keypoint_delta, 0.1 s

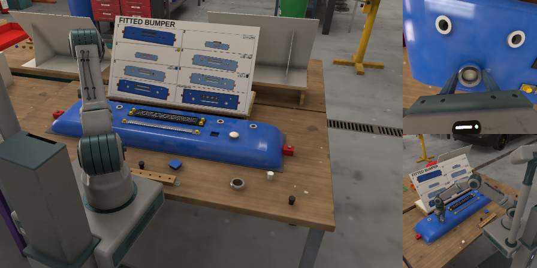R -495 795 1324, -6 100 -1, 100 6 1, 57. Base. Camera 890, 0 57 82, 100 0 0

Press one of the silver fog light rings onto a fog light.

R496501499514502501494499501 B500500500
